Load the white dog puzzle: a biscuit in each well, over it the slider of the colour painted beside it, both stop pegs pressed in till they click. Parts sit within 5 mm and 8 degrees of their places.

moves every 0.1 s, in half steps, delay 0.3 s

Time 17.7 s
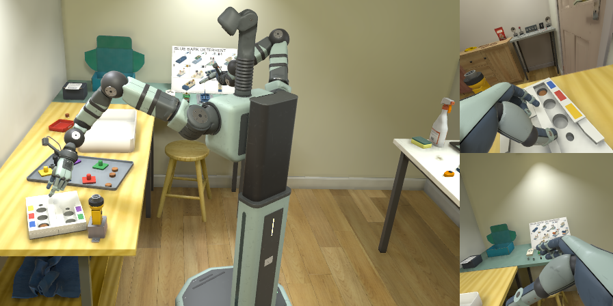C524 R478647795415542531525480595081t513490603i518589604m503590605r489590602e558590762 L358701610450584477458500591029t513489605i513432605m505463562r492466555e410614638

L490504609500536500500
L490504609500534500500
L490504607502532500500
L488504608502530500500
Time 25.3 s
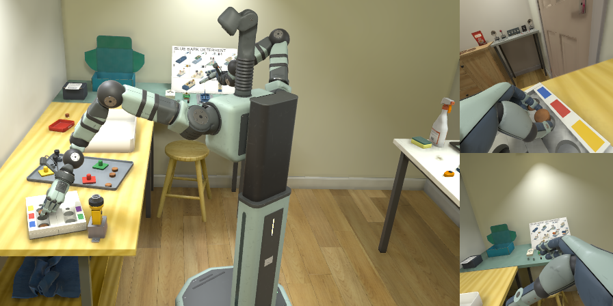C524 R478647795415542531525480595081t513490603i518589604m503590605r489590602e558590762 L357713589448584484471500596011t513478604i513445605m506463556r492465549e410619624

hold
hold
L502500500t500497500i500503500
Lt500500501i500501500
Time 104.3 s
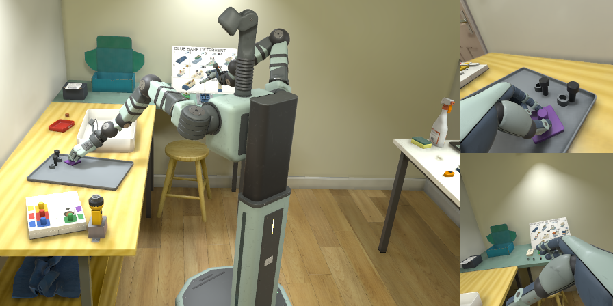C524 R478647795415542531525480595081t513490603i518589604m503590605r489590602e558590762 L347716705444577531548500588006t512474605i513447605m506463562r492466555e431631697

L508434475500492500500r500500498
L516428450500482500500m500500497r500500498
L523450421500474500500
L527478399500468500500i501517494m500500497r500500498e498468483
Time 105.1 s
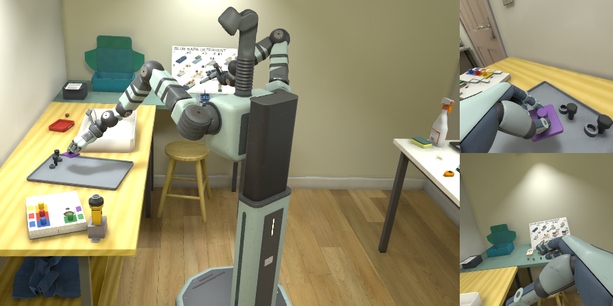C524 R479646795415542531525480595081t513490603i518589604m503590605r489590602e558590762 L351702689440577521532500595004t513472604i515448605m506463555r492466550e433616692

L527500398500460500500t503484494m500499499r500499499
L527500398500460500500
L527502398498460500500
L526502393498462500500
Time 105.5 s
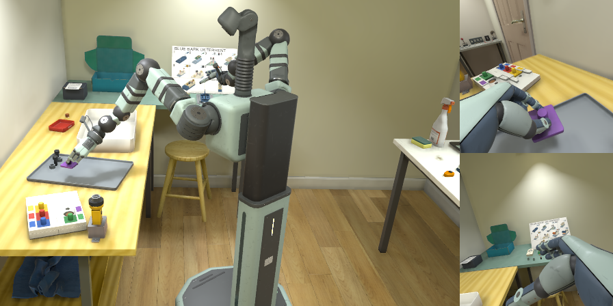C524 R478647795415542531525480595081t513490603i518589604m503590605r489590602e558590762 L357702664436576501502500600004t513473604i515448606m506463553r492466548e428613685

L526502393500464500500r500499499
L528500394500468500500
L525502405500474500500
L522506421500480500500
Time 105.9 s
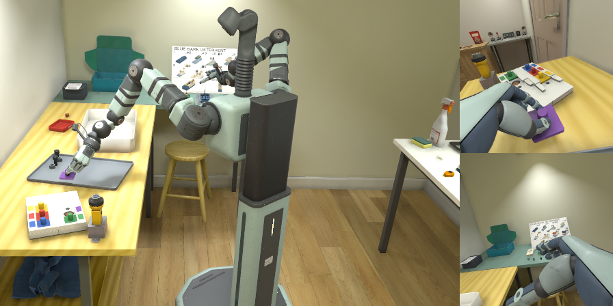C524 R478647795415542531525480595081t513490603i518589604m503590605r489590602e558590762 L362703644438577485477500597004t513472604i515448606m506462553r492465548e424612680

L516512442500488500500
L511516462
L507510481
Lt504484494
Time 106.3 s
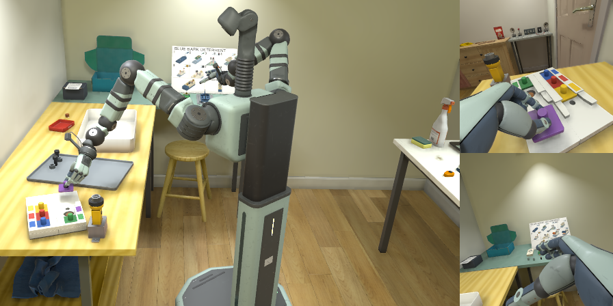C524 R478646795415542531525480595081t513490603i518589604m503590605r489590602e558590762 L367704622442577473457500590004t514472604i515448606m506462553r492464547e417612669

hold
hold
hold
hold
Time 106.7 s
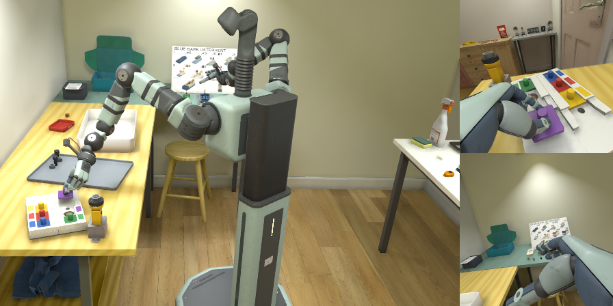C524 R478647795415542531525480595081t513490603i518589604m503590605r489590602e558590762 L368706619442577472456500590004t514472604i515448606m506462553r492464547e416613668

L502500500t501485495
hold
L502498500
hold
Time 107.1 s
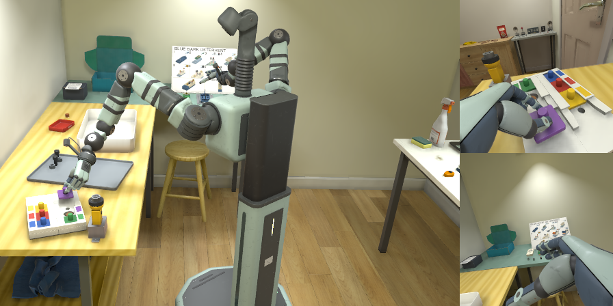C524 R478647795415542531525480595081t513490603i518589604m503590605r489590602e558590762 L368706619442577472456500590004t516472604i515448606m506462553r492464547e416613668

hold
L502514499495502495500
L501530494490504489500
L505530489
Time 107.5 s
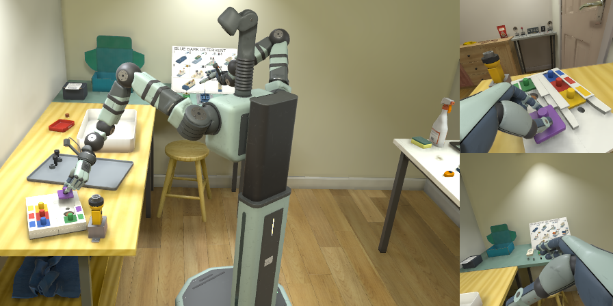C524 R478647795415542531525480595081t513490603i518589604m503590605r489590602e558590762 L368706619442577472456500590005t516473604i515448606m506462553r492464547e416614668

L509520482e493520504
L515508471
L520500460
L525498450
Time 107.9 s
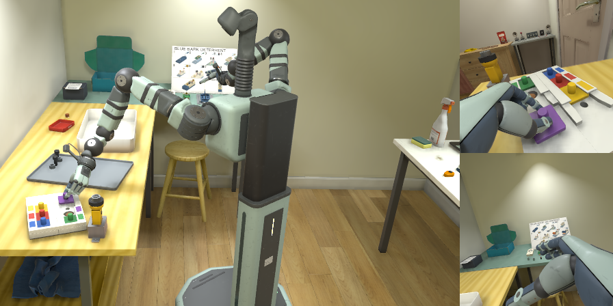C524 R478647795415542531525480595081t513490603i518589604m503590605r489590602e558590762 L368712618446578470458506591005t516473604i515448606m506462553r492464547e414619669

L526498443
L528498445
L527498449
L520498460
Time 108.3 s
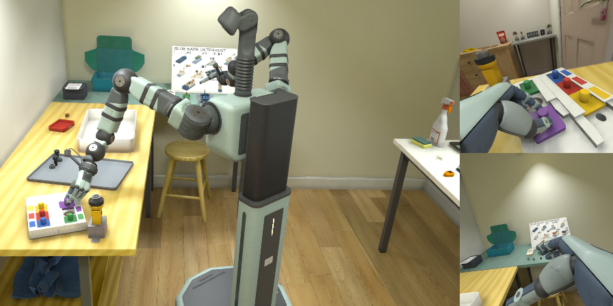C524 R478647795415542531525480595081t513490603i518589604m503590605r489590602e558590762 L372712609446578470458506591005t516473604i515449606m506462553r492464547e413619666

L515498473t500484494i501516493
L510498486
hold
hold
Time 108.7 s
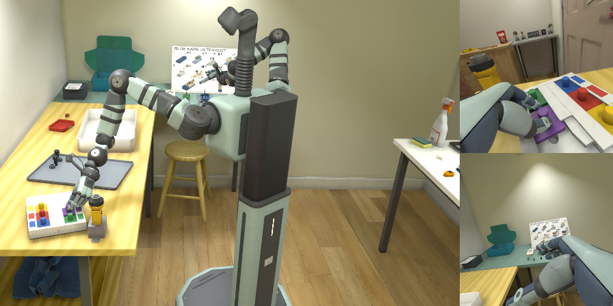C524 R478646795415542531525480595081t513490603i518589604m503590605r489590602e558590762 L376712599446578470458506591005t516473604i515449605m506462553r492464547e411618660

L504498501
Lt500487496i502511496
Lt500496499i501504499
L502496500t500501500i500499500
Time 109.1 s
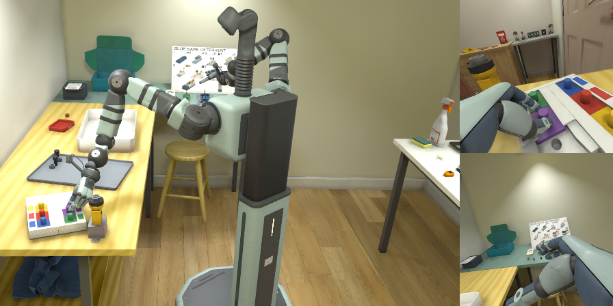C524 R478647795415542531525480595081t513490603i518589604m503590605r489590602e558590762 L377712598445578470458506591005t516474604i513449605m506462553r492464547e411618660

hold
Lt500501500
Li500499500
Lt500503500i500497500
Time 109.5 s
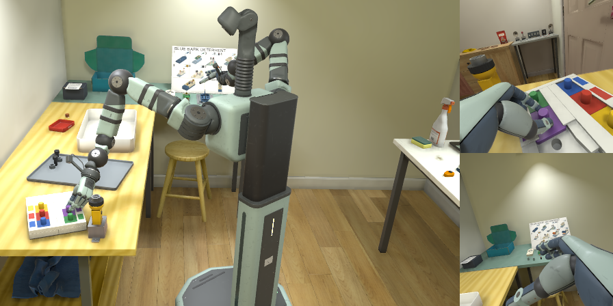C524 R478647795415542531525480595081t513490603i518589604m503590605r489590602e558590762 L377712598446578470458506591008t516475605i513448605m506462553r492464547e411618660

L502496499t499507500i500493500m500501502r500501502
L502492500t498509500i500490500m500500505r500501504
L501474502t498509500i500490500m499500506r500500505
L498456508t498506500m499500505r500501505
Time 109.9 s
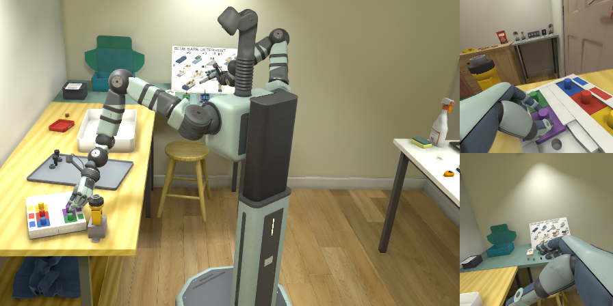C524 R478646795415542531525480595081t513490603i518589604m503590605r489590602e558590762 L377712598446578470458506591011t516477605i513445605m506462553r492464547e411618660

L489442528499508496500m500500504r500501504
L477440552500518492500m500501503r500501503
L467458574499526489500
L460480587499530487500m500500502
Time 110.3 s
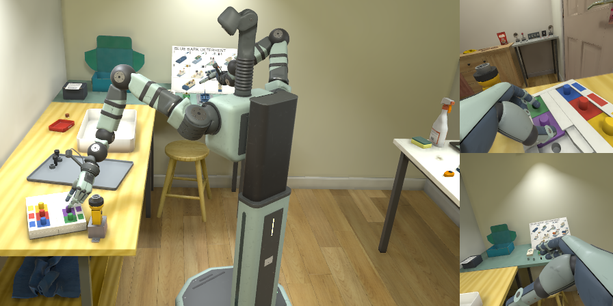C524 R478646795415542531525480595081t513490603i518589604m503590605r489590602e558590762 L376706599446578470459506591025t513487605i513435605m505463559r492466553e413613660

L457494590498534485500m500500501r500500501
L459496583499534485500
L462496577499534485500
L465496576499534485500
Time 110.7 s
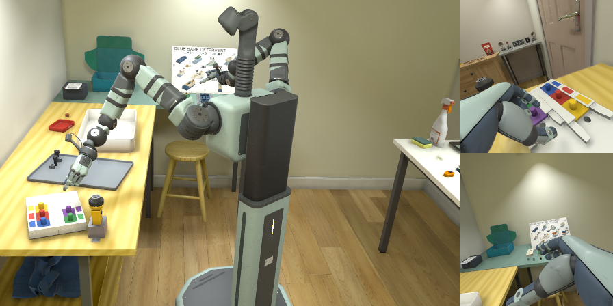C524 R478647795415542531525480595081t513490603i518589604m503590605r489590602e558590762 L369698616448583480478510597026t513488605i513434605m505464562r492466555e420606667

L465496574499534485500
L463496573499534485500
L464496571499534485500
L466498570499534487500
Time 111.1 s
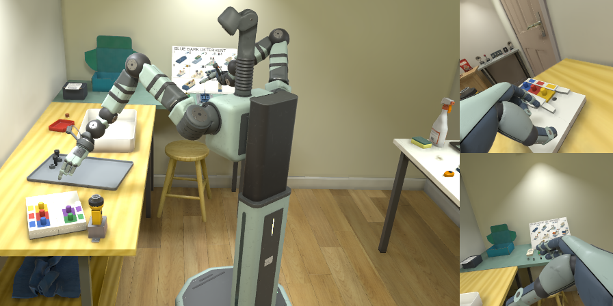C524 R478646795415542531525480595081t513490603i518589604m503590605r489590602e558590762 L360698635455589493507512599026t513488605i513434605m505464562r492466556e424605674

L466496570499534487500
L466496572499536485500e506510518
L463496573498536485500
L463496575498534485500
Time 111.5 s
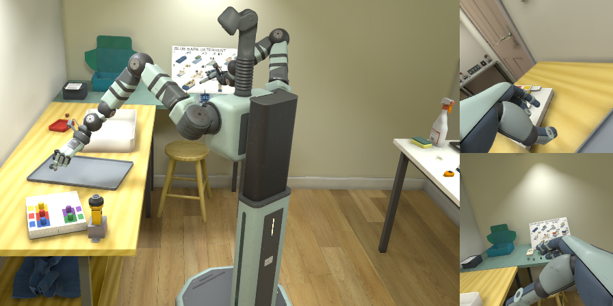C524 R478647795415542531525480595081t513490603i518589604m503590605r489590602e558590762 L352698651463593502532511594026t513488605i513434605m505464562r492466556e426606677

L460496579499534485500
L459496585499534485500
L458496587499534485500
L457496590499532487500
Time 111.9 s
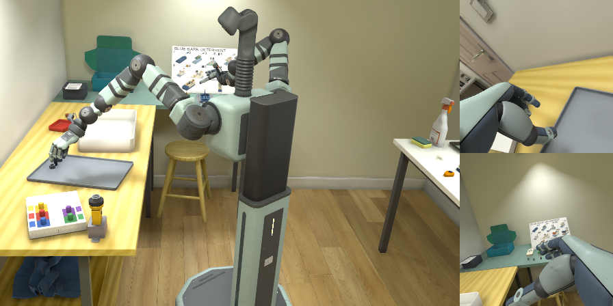C524 R478647795415542531525480595081t513490603i518589604m503590605r489590602e558590762 L345697668476597508556507582026t513488605i513434605m505464562r492466556e426609680

L459498583500528490500
L466504570500522492500
L478510548
L488514532500504498500
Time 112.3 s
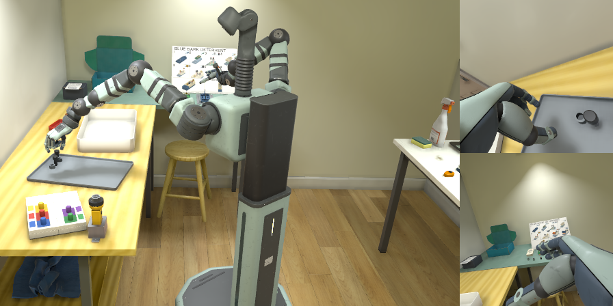C524 R478647795415542531525480595081t513490603i518589604m503590605r489590602e558590762 L336697687488599511574502567026t513488605i513434605m505464562r492466556e423617682

L495508513
L500502502
hold
L502498499
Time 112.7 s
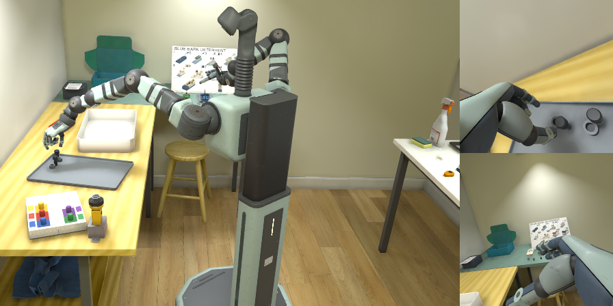C524 R478647795415542531525480595081t513490603i518589604m503590605r489590602e558590762 L332699694491599512578500563026t513488605i513434605m505464562r492466556e421624683

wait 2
L501518502t500496500i500503500
L501536504500500502500t500495500i500505500
L501546504t500495500
L501544504t500495500i500504500
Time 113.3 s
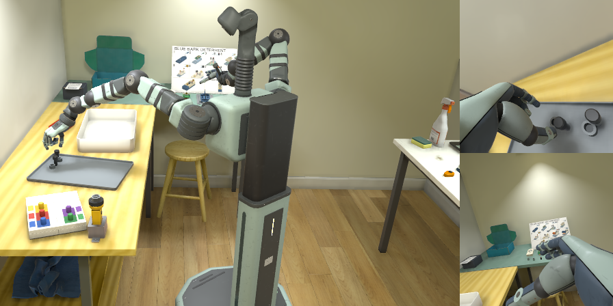C524 R478647795415542531525480595081t513490603i518589604m503590605r489590602e558590762 L332700694491599512578500563026t513488605i513434605m505464562r492466556e420625683

L501536502t500495500i500504500
L502524500t499495500i499504500
Lt499495500i499504500
Lt500495500i500504500
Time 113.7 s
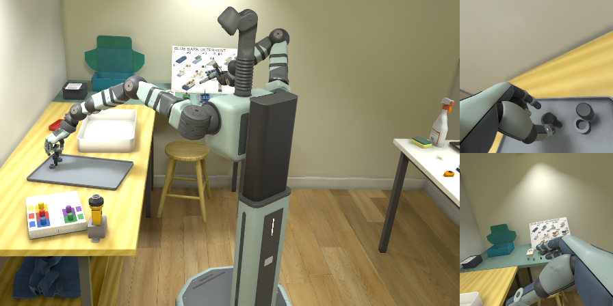C524 R478647795415542531525480595081t513490603i518589604m503590605r489590602e558590762 L332710696490599512577500563017t513482605i513440605m505464562r492466556e419632684

Lt500495500i500505500
L502498499t500494500i500505500
Lt500495499i500504499
Lt501489496i502510497m500500498r500500498
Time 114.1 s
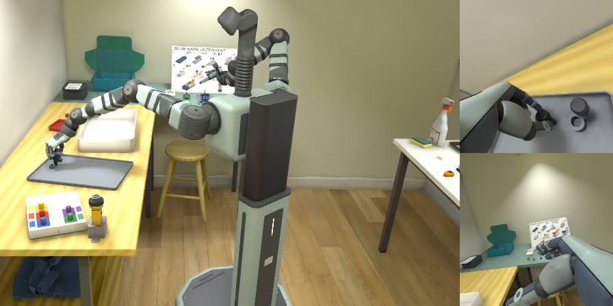C524 R478647795415542531525480595081t513490603i518589604m503590605r489590602e558590762 L332712696490599512577500563010t513476605i513444605m505464562r492466556e419633684

Lt502483493i503516494m500500497
Li503516494r500500497
Lt501483494i502517494m500500497
L502494499r500500498
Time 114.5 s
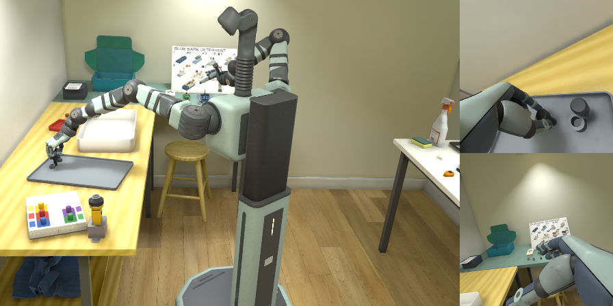C524 R478647795415542531525480595081t513490603i518589604m503590605r489590602e558590762 L332712696490599512577500563008t513474605i513445605m505464562r492466555e419633684

L503476497m500500497r500500498
L504454493r500500498
L508434475502496500500
L514428452502490500500m500500498r500500498
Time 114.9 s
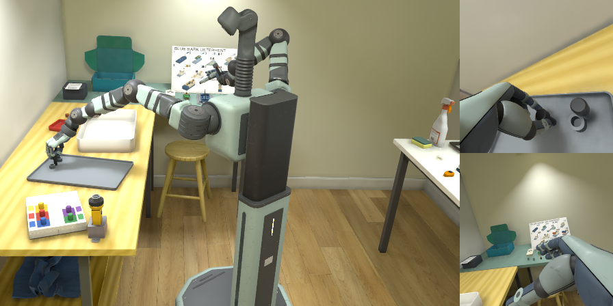C524 R478647795415542531525480595081t513490603i518589604m503590605r489590602e558590762 L332712696490599512577500563007t513474604i513446605m505464558r492466552e419633684

L517450422500486500500
L520478400500484500500e504454476
L523496388500480500500m500499498r500499498
L523500388500478500500
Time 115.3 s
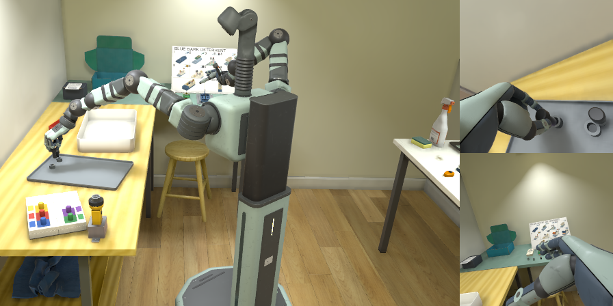C524 R478647795415542531525480595081t513490603i518589604m503590605r489590602e558590762 L333700691489599512575500566007t512474604i513446605m505464556r492466550e421622682

L523502388498478500500
L524500386498478500500
L525500389500478500500r499499499
L525500389500478500500
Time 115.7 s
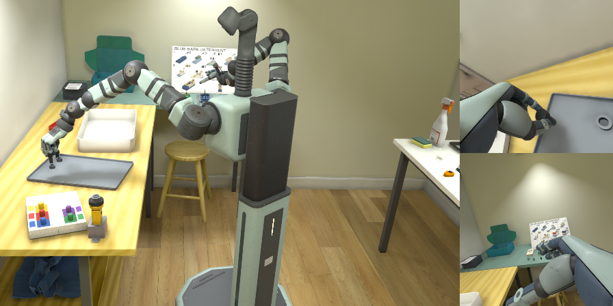C524 R478647795415542531525480595081t513490603i518589604m503590605r489590602e558590762 L337697666487599510564500577007t512474604i513446605m505463553r492465548e420611674

L523502390500478500500
L522502392500478500500
L525500391500480500500
L524500393500484500500
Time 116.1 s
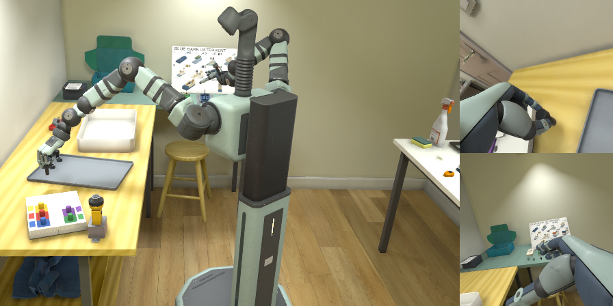C524 R478646795415542531525480595081t513490603i518589604m503590605r489590602e558590762 L341698645486599508553500585007t512474604i513446605m505463553r491465547e419608667

L521504404500486500500
L517506422500490500500
L514512442498494500500
L509514463
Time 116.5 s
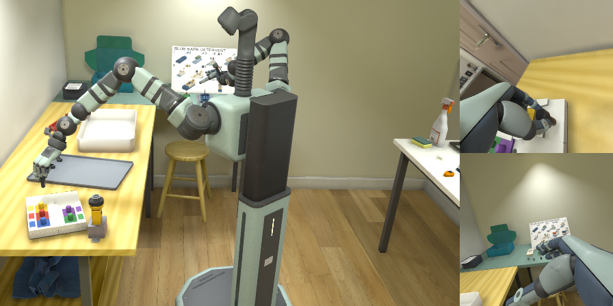C524 R478647795415542531525480595081t513490603i518589604m503590605r489590602e558590762 L346699622485599507540500592007t512474604i513446605m505463553r491464547e416606656

L506510485
L503502495
hold
hold
